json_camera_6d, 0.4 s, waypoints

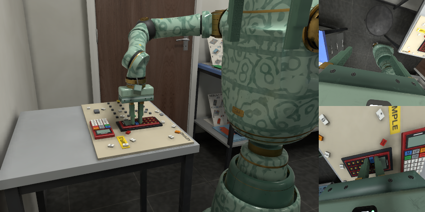R -81 49 881, -2 95 32, -93 10 -36, 16. L 151 -105 380, -2 94 33, -38 -31 87, 110. Base. Camera 372, 2 -95 -33
{"right": {"position": [-0.081, 0.049, 0.881], "rotation": [0.370, 0.306, -0.877, -0.929, 0.101, -0.356], "gripper": 0.016}, "left": {"position": [0.151, -0.105, 0.380], "rotation": [-0.926, 0.108, -0.362, -0.377, -0.310, 0.873], "gripper": 0.110}, "base": [0.000, 0.000, 0.000]}

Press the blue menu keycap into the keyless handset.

{"right": {"position": [-0.080, 0.046, 0.880], "rotation": [0.370, 0.310, -0.876, -0.929, 0.101, -0.357], "gripper": 0.016}, "left": {"position": [0.151, -0.105, 0.380], "rotation": [-0.926, 0.108, -0.362, -0.377, -0.310, 0.873], "gripper": 0.110}, "base": [0.000, 0.000, 0.000]}
